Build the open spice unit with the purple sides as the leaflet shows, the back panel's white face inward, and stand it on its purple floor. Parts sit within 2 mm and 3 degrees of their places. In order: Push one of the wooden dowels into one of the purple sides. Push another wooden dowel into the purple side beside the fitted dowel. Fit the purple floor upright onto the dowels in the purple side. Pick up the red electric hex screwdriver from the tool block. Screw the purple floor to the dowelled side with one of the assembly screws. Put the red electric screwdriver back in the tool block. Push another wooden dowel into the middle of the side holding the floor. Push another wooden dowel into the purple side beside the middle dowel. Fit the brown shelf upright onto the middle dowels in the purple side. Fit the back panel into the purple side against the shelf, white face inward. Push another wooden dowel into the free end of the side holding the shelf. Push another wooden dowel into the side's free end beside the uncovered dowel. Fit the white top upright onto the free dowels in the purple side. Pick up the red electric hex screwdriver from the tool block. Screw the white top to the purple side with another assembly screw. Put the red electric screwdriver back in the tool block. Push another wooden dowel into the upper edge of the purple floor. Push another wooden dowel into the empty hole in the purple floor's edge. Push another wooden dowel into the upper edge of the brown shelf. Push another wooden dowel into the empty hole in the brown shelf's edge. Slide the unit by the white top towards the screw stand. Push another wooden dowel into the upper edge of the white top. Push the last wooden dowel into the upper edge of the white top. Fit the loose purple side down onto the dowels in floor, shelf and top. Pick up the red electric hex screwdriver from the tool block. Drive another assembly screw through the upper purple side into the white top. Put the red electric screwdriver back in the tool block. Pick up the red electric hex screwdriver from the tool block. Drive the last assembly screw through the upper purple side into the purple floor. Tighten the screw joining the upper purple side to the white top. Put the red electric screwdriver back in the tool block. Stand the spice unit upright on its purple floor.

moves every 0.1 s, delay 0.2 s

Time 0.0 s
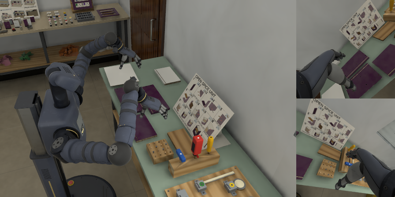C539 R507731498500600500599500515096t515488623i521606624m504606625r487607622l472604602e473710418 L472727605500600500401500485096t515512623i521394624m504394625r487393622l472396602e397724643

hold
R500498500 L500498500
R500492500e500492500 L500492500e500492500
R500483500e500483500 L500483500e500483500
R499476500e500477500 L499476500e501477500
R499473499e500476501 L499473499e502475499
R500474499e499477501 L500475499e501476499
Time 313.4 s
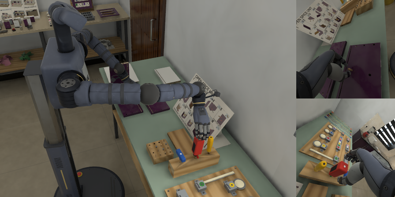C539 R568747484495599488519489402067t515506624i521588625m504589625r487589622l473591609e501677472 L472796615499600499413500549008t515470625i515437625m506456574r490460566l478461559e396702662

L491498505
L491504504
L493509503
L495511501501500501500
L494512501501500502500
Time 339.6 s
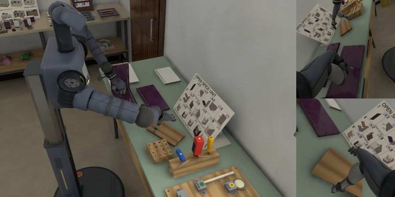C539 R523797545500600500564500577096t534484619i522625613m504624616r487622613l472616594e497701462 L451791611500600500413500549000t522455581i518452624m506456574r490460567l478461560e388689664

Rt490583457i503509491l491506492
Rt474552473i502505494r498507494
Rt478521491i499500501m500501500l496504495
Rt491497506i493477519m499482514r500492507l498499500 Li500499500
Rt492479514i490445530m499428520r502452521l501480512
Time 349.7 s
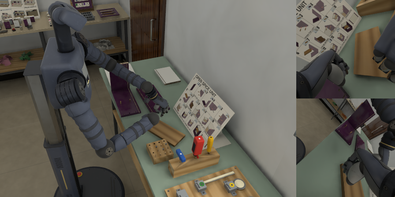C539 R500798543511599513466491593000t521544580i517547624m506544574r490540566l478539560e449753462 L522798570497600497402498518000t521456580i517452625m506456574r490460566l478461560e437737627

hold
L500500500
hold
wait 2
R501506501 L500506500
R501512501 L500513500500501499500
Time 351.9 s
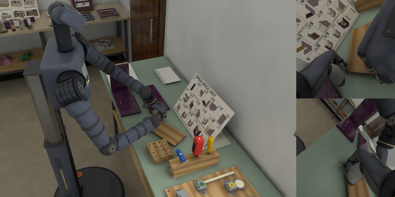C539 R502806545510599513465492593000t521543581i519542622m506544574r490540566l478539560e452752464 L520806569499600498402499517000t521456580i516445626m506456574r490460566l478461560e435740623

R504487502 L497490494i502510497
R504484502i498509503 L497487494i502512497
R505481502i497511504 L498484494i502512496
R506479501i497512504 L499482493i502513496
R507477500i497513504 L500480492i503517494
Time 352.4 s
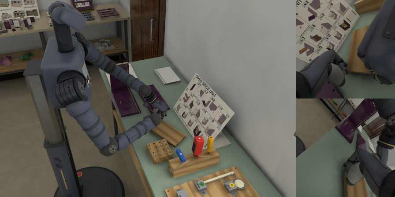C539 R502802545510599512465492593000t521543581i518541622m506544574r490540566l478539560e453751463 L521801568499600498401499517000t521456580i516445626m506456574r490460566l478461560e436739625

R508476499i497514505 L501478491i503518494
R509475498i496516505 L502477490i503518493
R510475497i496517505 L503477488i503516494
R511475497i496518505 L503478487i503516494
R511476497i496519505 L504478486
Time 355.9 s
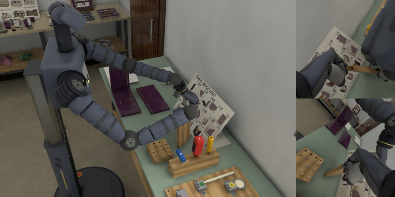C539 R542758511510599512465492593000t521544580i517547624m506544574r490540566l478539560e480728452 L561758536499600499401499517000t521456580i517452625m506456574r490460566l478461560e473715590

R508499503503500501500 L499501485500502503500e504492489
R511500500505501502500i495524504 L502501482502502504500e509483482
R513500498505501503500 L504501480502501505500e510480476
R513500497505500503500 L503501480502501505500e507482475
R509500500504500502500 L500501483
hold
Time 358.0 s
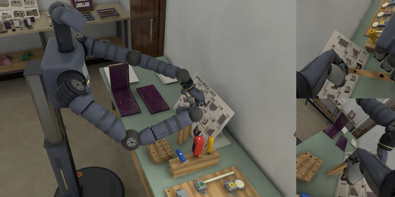C539 R544751506504598519466483593000t521544580i514566628m506544574r490540566l478539560e482724450 L566751534492600503402491517000t521457581i519460622m506456574r490460566l478461560e481698584

Ri499498499 Li500503499
Ri501492499 Li499496502
Ri502489498 L500499501
R499500501 L500498501i497494502
R499500501 L500498501i499498501
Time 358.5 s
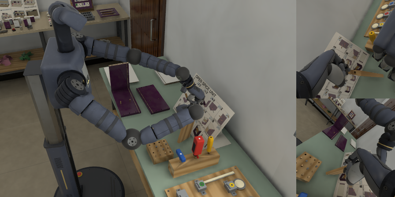C539 R544747505504598519466483593000t521544580i515561628m506544574r490540566l478539560e483723450 L566747534491600503402491518000t521457580i520461621m506456574r490460566l478461560e481697584

Ri501495498 L500499501
Li500498501
Ri500497499 Li499497501
Ri500497499
hold
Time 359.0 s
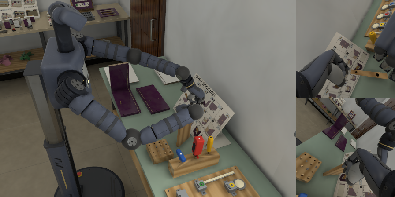C539 R544747506504598519466483593000t521544580i517548624m506544574r490540566l478539560e483724450 L566747534491600503402491518000t521456580i518455624m506456574r490460566l478461560e481696584

Ri500499500 Lt500500502i500496501m500500501
Ri500502501 Lt499501516i499483504m500499511
Ri500501501 Lt497518538i501463504m499490532
Ri500501500 Lt495546541i505450500m499461547
Lt495551527i505459497m501441538l501500500
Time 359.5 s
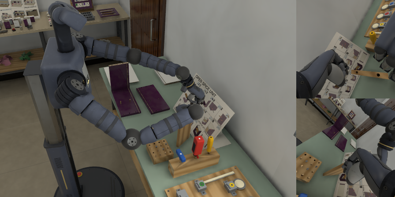C539 R544747506504598519466483593000t521544580i517547624m506544574r490540566l478539560e483724450 L566747534491600503402491518000t521456584i517449626m506457577r490460566l478461560e481696584

Li506475495m501448518
Ri500499500 Lt499518498i503488497m501475504
Ri500498500 Lt500508498i502493498m500490499
Ri500499500
hold
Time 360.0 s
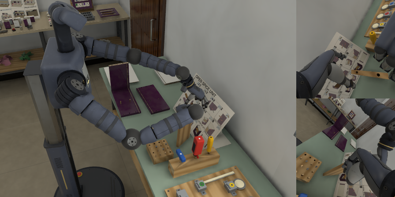C539 R544747506504598519466483593000t521544580i517548624m506544574r490540566l478539560e483724450 L566747534491600503402491518095t515508624i523399626m506397626r490460566l478461560e481696584

Ri500501500
R500498497 L498499498500502500500t500492501i500509501m500509500
R501493491 L494498495499507499500t500489501i500512501m500512500e502496508
R501489487 L492497492499510499500t500487501i500513500m500512500e501494512
R501488486i500502501 L491496492499510499500t499487500i500511500m500512500e501493512
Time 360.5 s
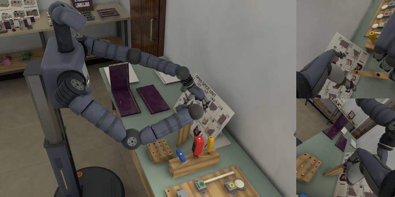C539 R544747505504598519466483593000t521544580i518546624m506544574r490540566l478539560e483723450 L566747534492600503402491519096t515511623i524397625m506395625r490460566l479461560e481696585

R502488486 L490497491499510499500t499488500i500512500m500512500e500497510
R503487485 L491497491499510498500t500487500i500512500m500512500e500498509
R502488486 L491498491499510498500t500494500i500506500
R501489486 L491497491499510499500t500498500i500499500m501500500r500500499l500499499
R502489486 L491497491498511499500t500499500i500503500m500503500l500499500
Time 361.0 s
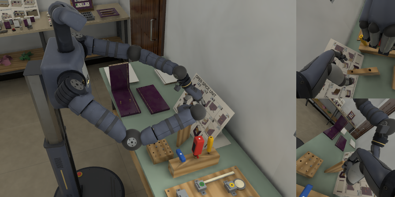C539 R545741499505598519466483593000t521544580i518547624m506544574r490540566l478539560e484720446 L562745530494600503406494535062t515492624i523416625m506414625r490460566l479461560e481694590

R502488486 L491497491498511499500t500497500m500504500
R502488486e502489490 L491498492499510498500t500496500
R502488486e501487487 L491500491499510498500t500498500i501500500m500501500
R502488485e501487488 L492503492499509499500t500499500i500501500l501500499
R501489485e501487488 L494506494499507500500m500501500l501500500
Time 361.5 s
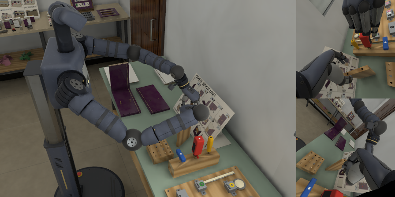C539 R546735490504598519466483593000t521544580i518547624m506544574r490540566l478539560e484716442 L557744524498600501416498554048t515485624i523422625m506422625r490460566l478461559e481695593

R501489486e501487489 L496510496499504500500
R502488486 L498514498m501500500r500500501
R502491489 L499512500500501500500t500499500m500501500
R501496495
hold
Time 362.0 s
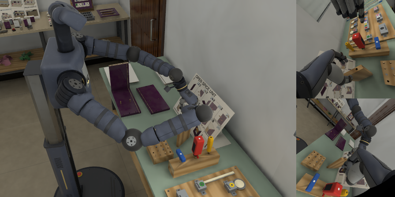C539 R547728482504598519466483593000t521544580i518547624m506544574r490540566l478539560e485709437 L554748521499600500422500563047t515484624i523423625m506423625r490460566l479461559e480698594

hold
hold
L500500500
L500500499
hold
hold
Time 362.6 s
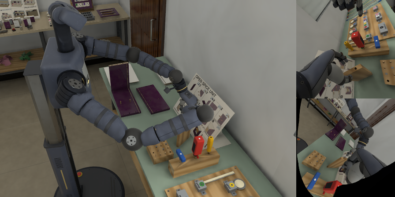C539 R547727481504598519466483593000t521544580i518547624m506544574r490540566l478539560e485709436 L554750521499600500423499563045t515484624i523423625m506424625r490460566l479461559e479699593

hold
L500506506500503499500
L500513511500506499500
L500518510
L500519504
L500520500
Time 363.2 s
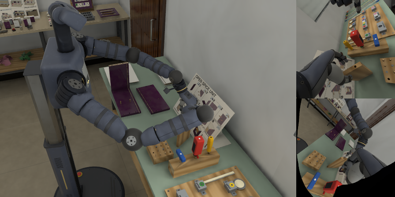C539 R547727481504598519466483593000t521544580i518547624m506544574r490540566l478539560e485709436 L554751522500600500424500566045t515484624i523423625m506424625r490460566l479461559e479701595

L500518499
L500511499
L500504500
hold
hold
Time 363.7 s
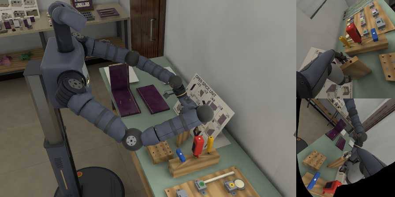C539 R547728481504598519466483593000t521544580i518547624m506544574r490540566l478539560e485709436 L554761524500600500426500567045t515484624i523423625m506424625r490460566l479461559e477705593

Lt500496500i500504500m500504500
Lt500495500i500505500m500505500
Lt500495500i500505500m500505500
Lt500496500i500505500m500505500
Lt500496500i500505500m500505500
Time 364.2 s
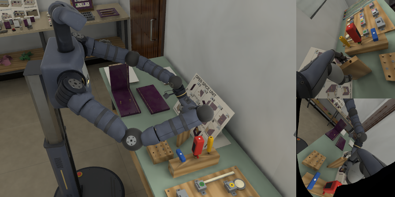C539 R547727481504598519466483593000t521544580i518547624m506544574r490540566l478539560e485709436 L554762524500600500426500567040t515481624i523426625m506427625r490460566l479461559e477705593

Lt500496500i500505500m500505500
Lt500496500i500505500m500505500
Lt500495500i500505500m500505500
Lt500495500i500505500m500505500
Lt500495500i500505500m500505500
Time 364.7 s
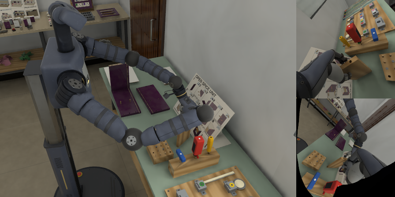C539 R547727481504598519466483593000t521544580i518547624m506544574r490540566l478539560e485709436 L554762524500600500426500567026t515475625i523434625m506434625r490460566l479461559e477705593

Lt500495500i500505500m500505500
Lt500495500i500505500m500505500
Lt499500500i500506500m500503500
Lt500490497i499505498m500504498r500500499
Lt503469487i497513494m499513493r500500497l500500498
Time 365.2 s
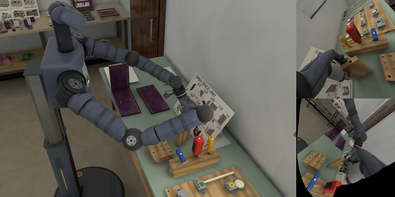C539 R547727481504598519466483593000t521544580i518547624m506544574r490540566l478539560e485709436 L554762524500600500426500567014t515469625i524441626m506441626r490460566l479461559e477705593

Lt507453473i496521489m499520487
Lt508451469i496524487m498523485r500500497l501500497
Li497526487m499524486r500500497
R499499500 Ll501499498
Lt506453471i497527486r500500497l500500498
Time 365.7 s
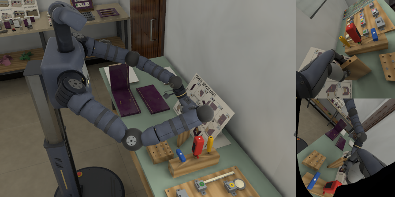C539 R547728481504598519466483593000t521544580i518547624m506544574r490540566l478539560e485709436 L554762524500600500426500567009t515466624i521442625m505443625r490460564l479460557e477705593

Lm498524485l500500498
Lr500499497l500500498
hold
Lr500499497l500499498
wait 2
Lt505453471r500499499l500499499
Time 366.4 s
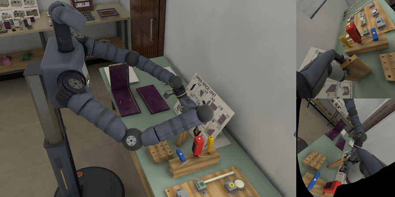C539 R547727481504598519466483593000t521544580i518547624m506544574r490540566l478539560e485709436 L554762524500600500426500567009t517466624i523441625m506443625r490459558l478460553e477705593

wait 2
Lr500498499
L499499500
L499497500
L500493500
L500487500
L500483500
L500478501
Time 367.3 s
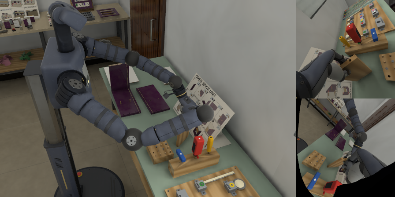C539 R547727481504598519466483593000t521544580i518547624m506544574r490540566l478539560e485709436 L554761524500600500426500567009t516466624i523441625m506443625r490457556l478458551e478705594

L497476503500501500500
L485481518500502500500e497492531
L474487535500503500500
L467490545500503500500
L466489546500503500500
